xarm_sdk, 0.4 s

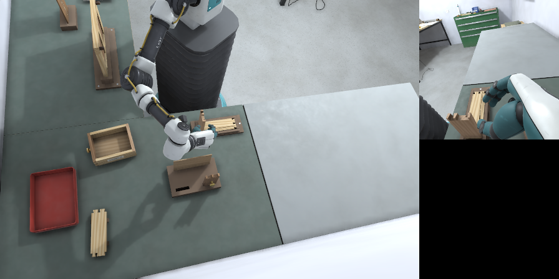R 389 -369 992, -45 56 -70, 77 64 1, 30, tips 15 24 125, 24 69 126, 6 69 125, -10 41 66, -22 39 59. Base. Camera 672 -819 2078, -19 36 -91, 72 68 11
arm.set_servo_cartesian([388.7, -368.9, 991.6, 178.8, -45.8, 130.7])
arm.set_gripper_position(266)
arm.move_thumb(15.2, 24.1, 124.6)
arm.move_index(24.0, 69.0, 125.5)
arm.move_middle(5.8, 69.1, 125.5)
arm.move_ring(-9.8, 40.8, 65.5)
arm.move_little(-21.7, 39.3, 59.1)
base.move(0.0, 0.0, 0.0)

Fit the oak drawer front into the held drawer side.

arm.set_servo_cartesian([419.5, -412.0, 1003.2, 177.5, -48.1, 113.4])
arm.move_thumb(15.2, 23.6, 124.2)
arm.move_index(24.0, 68.9, 125.5)
arm.move_ring(-9.8, 40.8, 65.7)
arm.move_little(-21.5, 39.3, 59.1)
